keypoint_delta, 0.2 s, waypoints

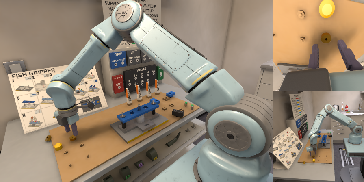R -273 357 477, 1 100 0, -85 1 53, 41. Base. Camera 410, -2 37 93, 100 6 0

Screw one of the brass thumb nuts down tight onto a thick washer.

R497509501498501501498500500
